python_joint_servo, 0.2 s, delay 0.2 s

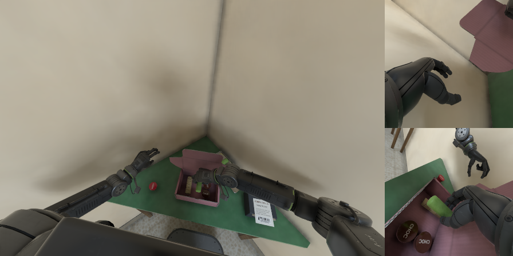R joints 40 34 -83 102 58 -34 -28, 372 25 114, 13 14 -98, 2 99 14, 22, tips 13 21 104, 20 56 105, 5 56 105, -8 35 50, -18 34 45. L joints -23 55 -20 105 47 25 -15, 431 272 181, 74 -23 -64, -53 39 -75, 50, tips 13 -8 104, 20 -70 105, 6 -71 105, -8 -34 55, -18 -33 50. Torso joints 880. Base. Camera 131 17 770, 67 13 -74, 19 -98 0
right.servo_j([0.694, 0.585, -1.447, 1.785, 1.004, -0.595, -0.490])
right.gripper.move(0.022)
right.move_thumb(0.013, 0.021, 0.104)
right.move_index(0.020, 0.056, 0.105)
right.move_middle(0.005, 0.056, 0.105)
right.move_ring(-0.008, 0.035, 0.050)
right.move_little(-0.018, 0.034, 0.045)
left.servo_j([-0.394, 0.957, -0.356, 1.829, 0.814, 0.433, -0.266])
left.gripper.move(0.050)
left.move_thumb(0.013, -0.008, 0.104)
left.move_index(0.020, -0.070, 0.105)
left.move_middle(0.006, -0.071, 0.105)
left.move_ring(-0.008, -0.034, 0.055)
left.move_little(-0.018, -0.033, 0.050)
torso.move(0.880)
base.move(0.000, 0.000, 0.000)

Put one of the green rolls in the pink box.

right.servo_j([0.718, 0.543, -1.470, 1.731, 1.077, -0.574, -0.563])
right.gripper.move(0.007)
right.move_thumb(0.013, 0.027, 0.103)
right.move_index(0.020, 0.053, 0.104)
right.move_middle(0.005, 0.054, 0.105)
right.move_ring(-0.008, 0.035, 0.049)
right.move_little(-0.017, 0.033, 0.046)
left.servo_j([-0.393, 0.958, -0.357, 1.829, 0.814, 0.435, -0.264])
left.move_ring(-0.009, -0.034, 0.055)
left.move_little(-0.017, -0.033, 0.049)
